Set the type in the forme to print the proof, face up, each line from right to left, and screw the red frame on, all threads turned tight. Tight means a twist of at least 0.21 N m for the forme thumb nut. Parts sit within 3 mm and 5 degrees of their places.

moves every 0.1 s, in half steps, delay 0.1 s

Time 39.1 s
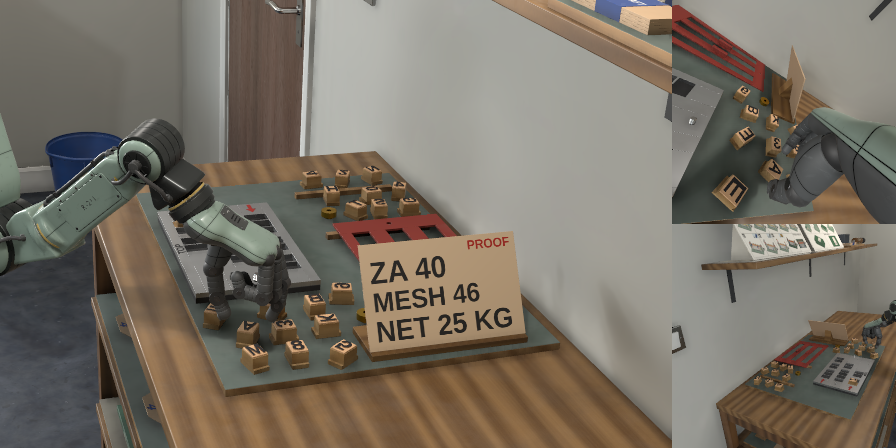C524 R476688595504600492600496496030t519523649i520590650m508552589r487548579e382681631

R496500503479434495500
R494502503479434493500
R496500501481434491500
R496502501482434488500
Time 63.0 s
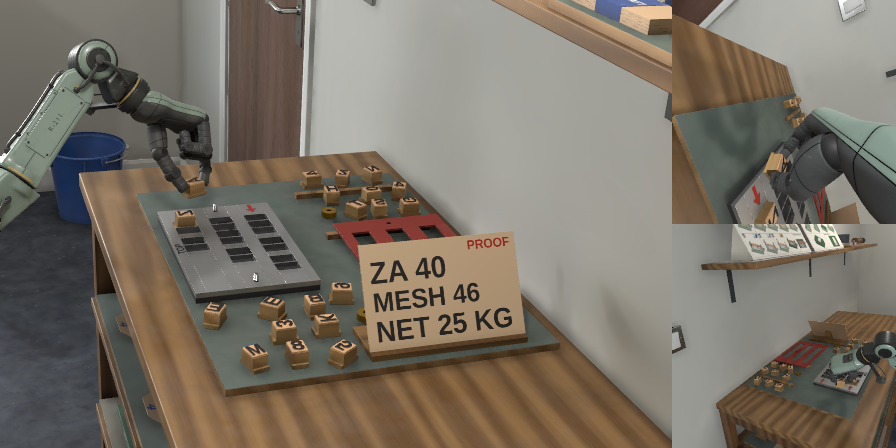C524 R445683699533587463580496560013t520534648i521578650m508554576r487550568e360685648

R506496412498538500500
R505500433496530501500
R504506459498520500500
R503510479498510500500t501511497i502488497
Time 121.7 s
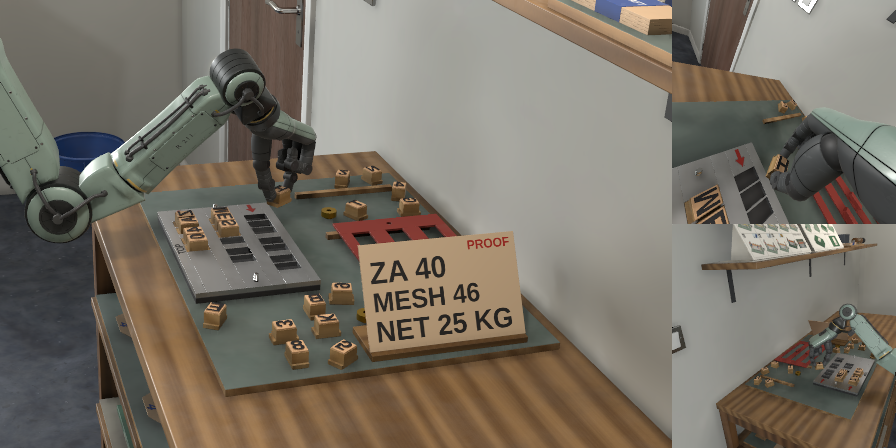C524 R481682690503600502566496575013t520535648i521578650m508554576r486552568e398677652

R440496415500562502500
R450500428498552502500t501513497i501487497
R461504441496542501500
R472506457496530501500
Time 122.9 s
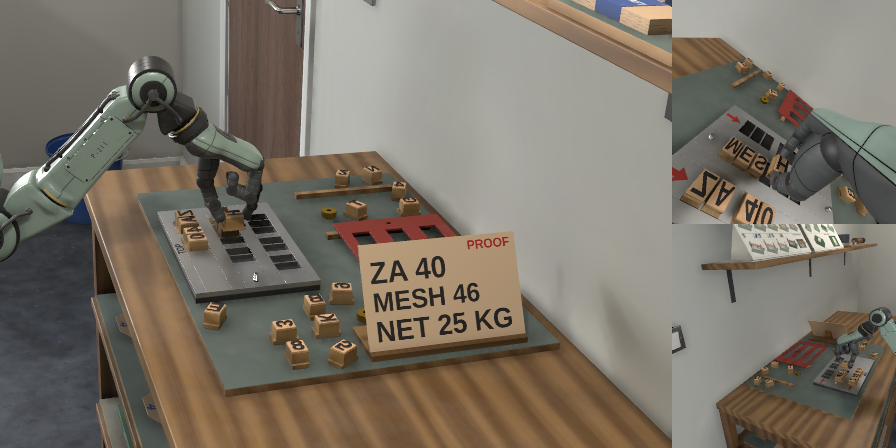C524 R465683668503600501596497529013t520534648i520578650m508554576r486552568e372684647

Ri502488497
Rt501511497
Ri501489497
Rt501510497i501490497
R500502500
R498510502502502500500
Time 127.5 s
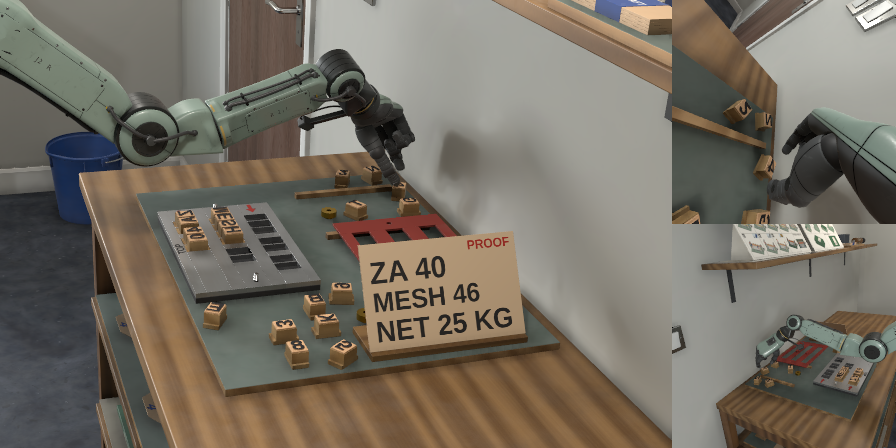C524 R535687733548587495517496598031t519522649i519591650m508553589r487548580e428652673

R505510503
R504504501502500498500
hold
hold
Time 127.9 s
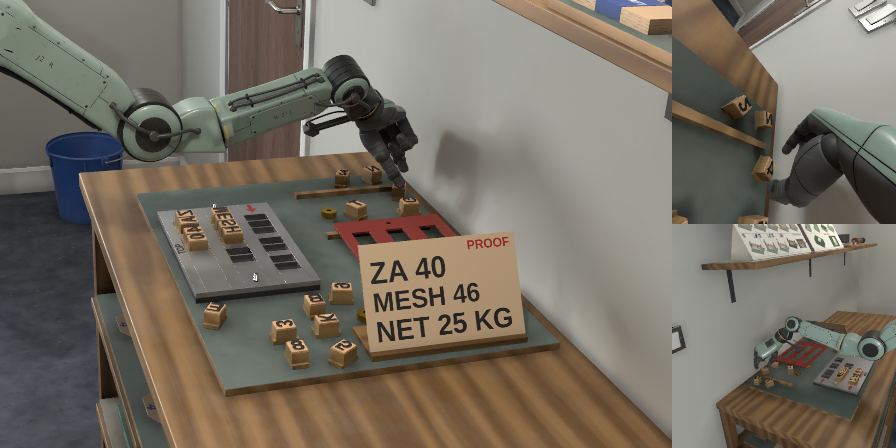C524 R537689734550587497515495599031t519522649i519591650m508553589r487548580e429650674

hold
R495504495t500502500i500497500
R493508491t500506500i501493500
R495514493t500509500i501490500
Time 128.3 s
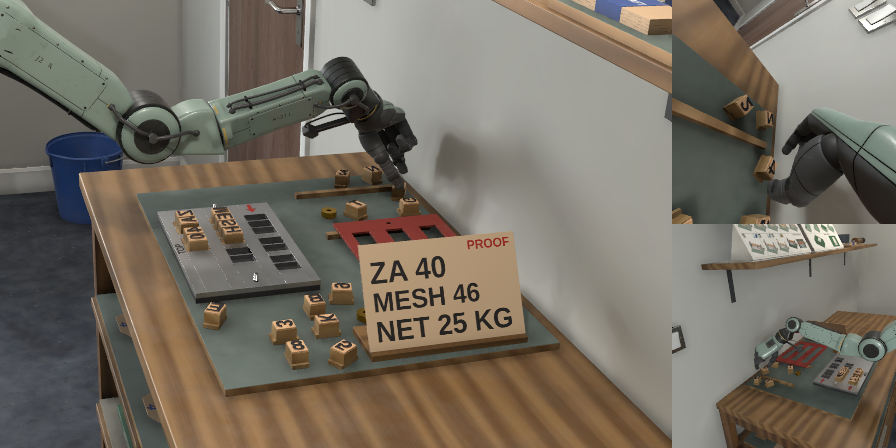C524 R536689734550587497515495599029t519523649i519589650m508553589r487548580e429651674

R498516498t500511500i501494500
R500518500498500500500t500504500i500494500
R500516500t500503500i500495500
R500510500t500502499i500496499
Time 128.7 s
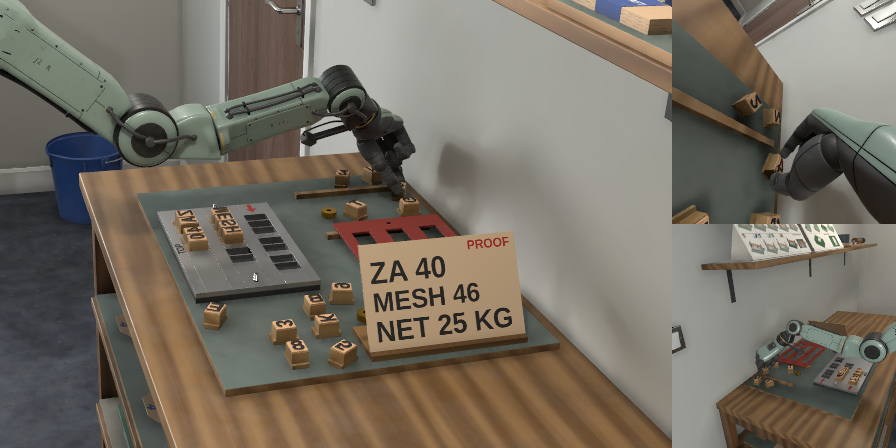C524 R536693733550587496515496599015t519533649i520580650m508553589r487548580e428652673

R498506500t501510498i502490497m500500497r500500498
Rt502516496i503485496m500499496r500500496
Rt502517495i503484495
Rt502517495i502483495m500500496r500500496
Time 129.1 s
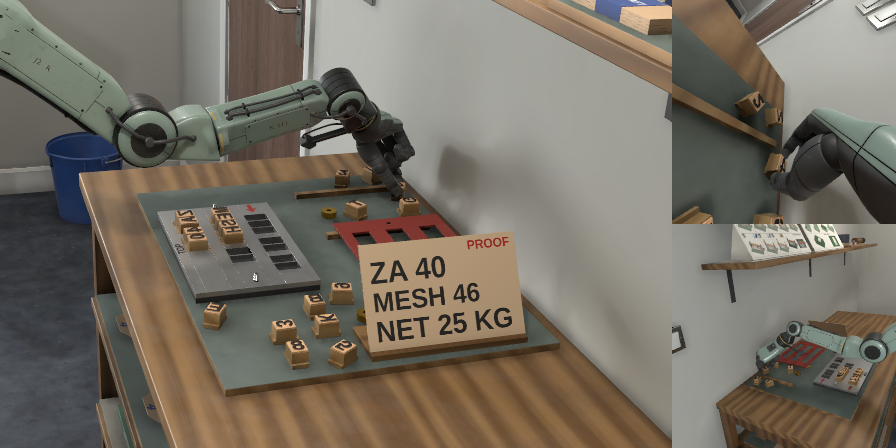C524 R536694733550587496515496599012t519534648i521578650m508552586r487548577e428652673

Rt502516496i502484496m500500496r500500497
R500498500t502515496m500500496r500500497
R500488500i502485496m500500496r500501497
R500476498500498500500t502514497i502486496m500500496r500501497
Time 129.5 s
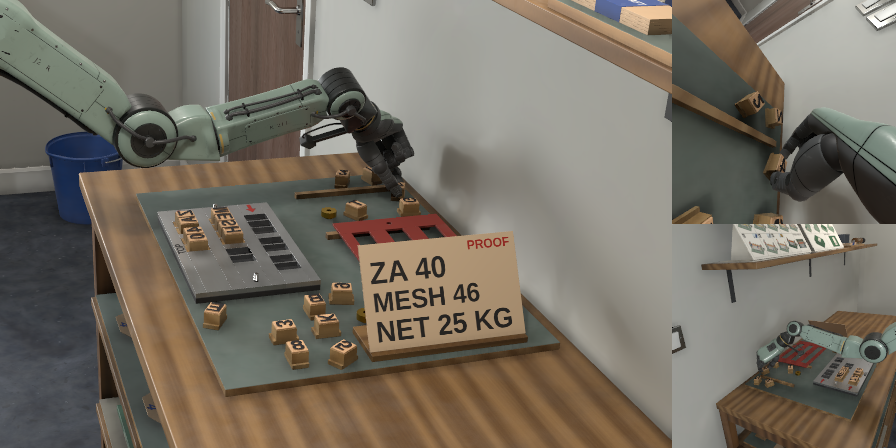C524 R535693733550587496515496599012t519534648i521578650m508552582r487548573e428652673

R489470493500490500500t501512497i501488496m500500496r500501497
R476474487500478500500t501511497i501490497m500501497r500501497
R459486478500462500500t501510498i501491498
R444494472500446500500m500501498r500501498
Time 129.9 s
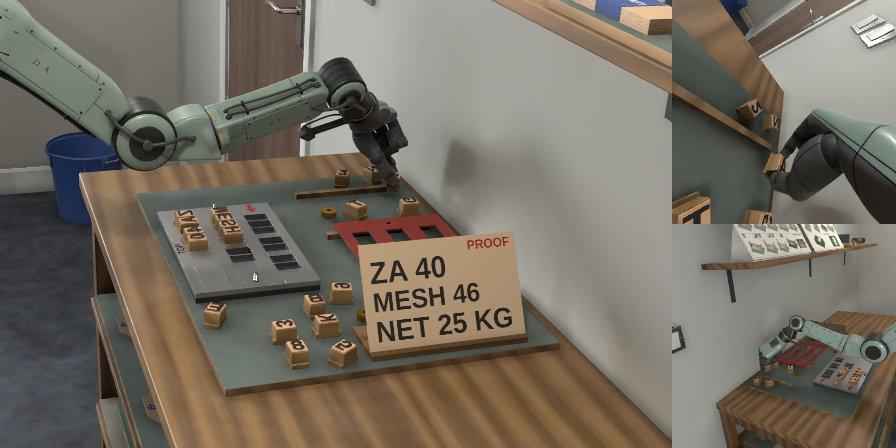C524 R532688732550587502503496600013t519534648i520578650m509553577r487550569e428653671

R433500465500438502500t502511497i502489497r500502499
R430498463500434502500
R433500465500434502500t501510497i501490497
R437504468500438502500
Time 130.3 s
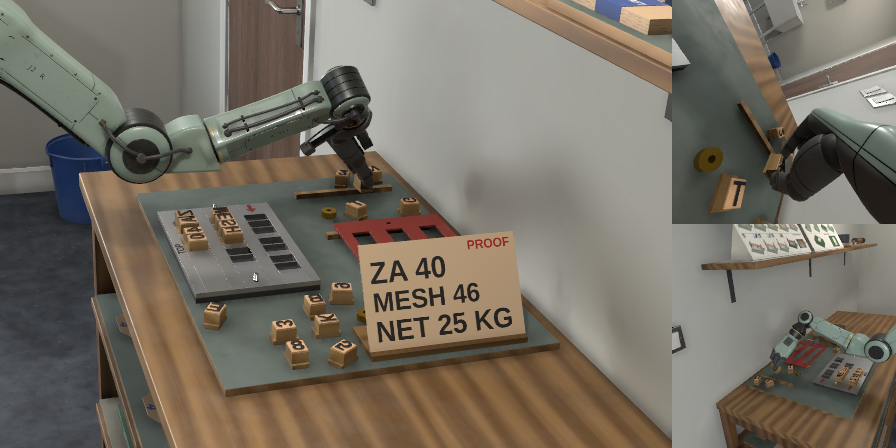C524 R517687725545586524458496590013t520534648i521578650m509554575r487552568e427655664

R450514475500450502500t501513497i502488497
R463524483500464502500t501515496i502486496
R479526491499480504500t501516496i502485496
R494524497498492502500
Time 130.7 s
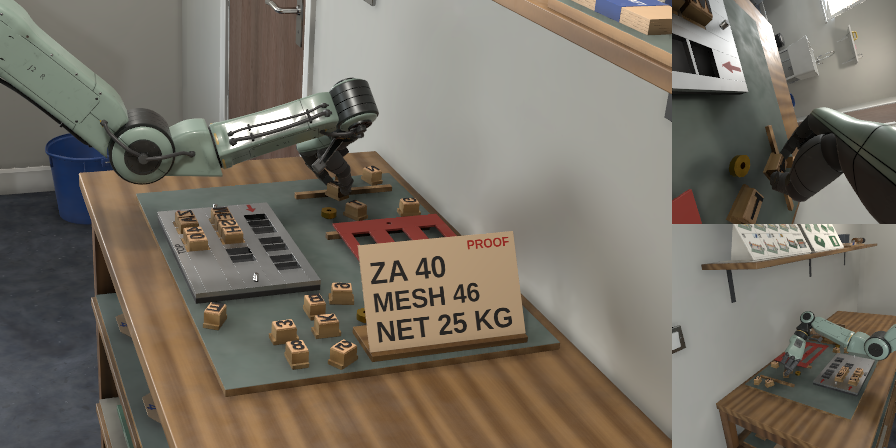C524 R506691721534586538430496572013t520534648i521578650m509554575r487552568e429654661

R500514500
hold
R500502500t502514497i502486496
hold
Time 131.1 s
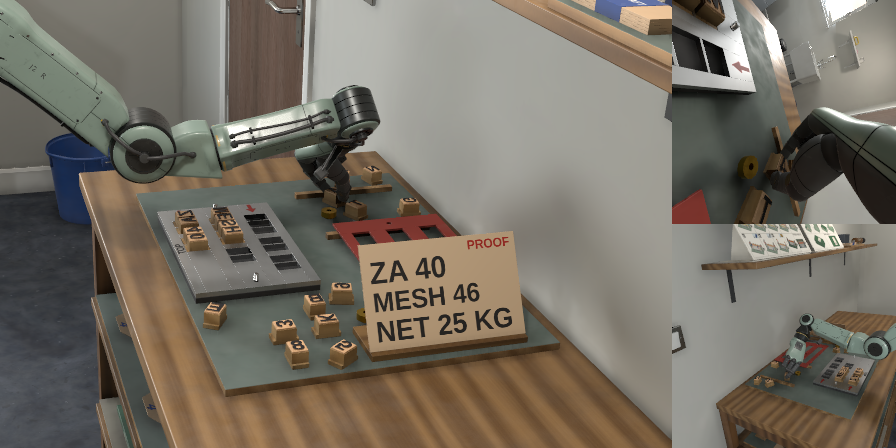C524 R506693721533586538429496570012t520535648i520578650m509554575r487552568e429654661

R500500500t502513497i502487497
Rt501512497
Rt501511497i502488497
Rt501510497i502489497
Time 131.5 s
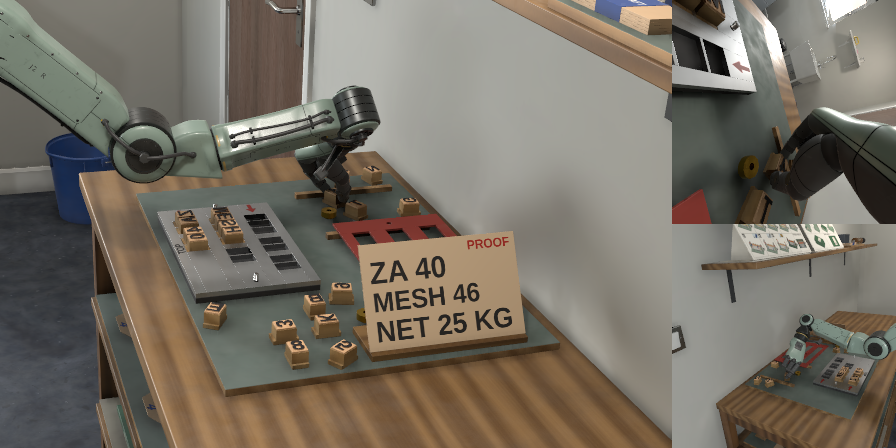C524 R506693721533586538429496571013t520534648i520578650m509554575r487552568e429654661

Rt501507498i501492498
Rt500503500i500498500
R500502500t500501500i500501500
Rt501500500i500501500
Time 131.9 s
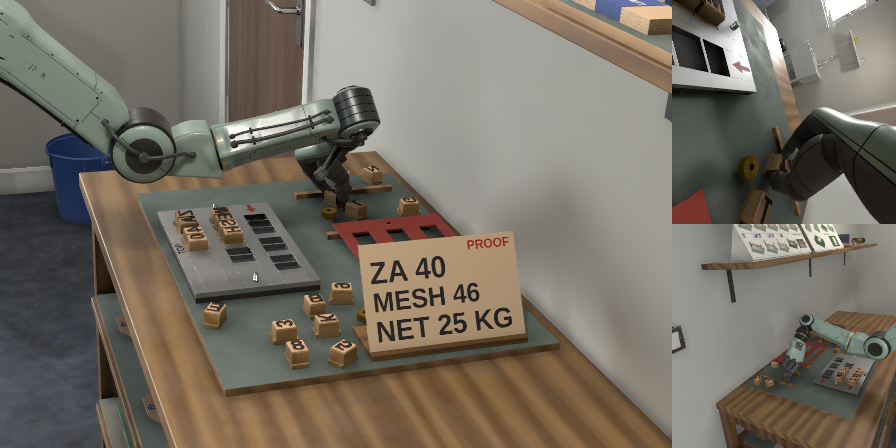C524 R506694721533586538429496571014t520533649i520579650m509554575r487552568e429654661

Rt500499500
R500498500i500501500
Rt500497500i499503500
R500496500t500493500i499507500m500499504r500498503
R500494500t500491500i499509500m500499507r500497507
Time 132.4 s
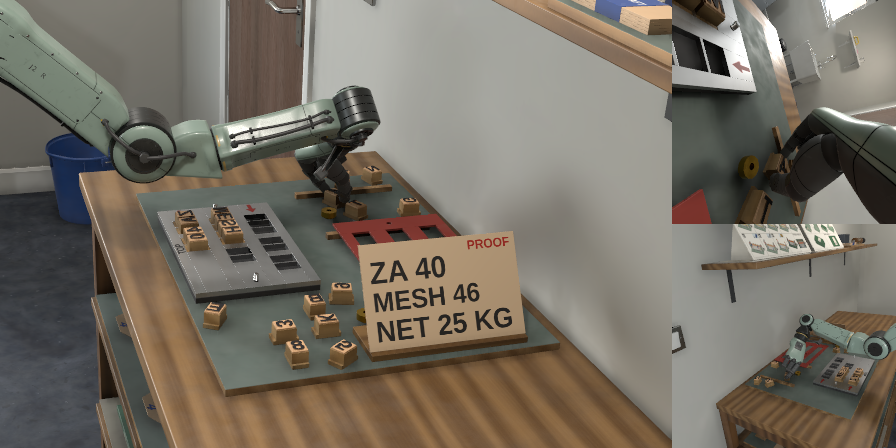C524 R506693721533586538429496571018t520531649i520582650m509554575r487552568e429654661

R500484500t500493500m500500507r500497508
R500476500500502500500m499500507r500499507
R498476500498514502500m499500507r500500505
R496482503497528505500t500499500r500500503
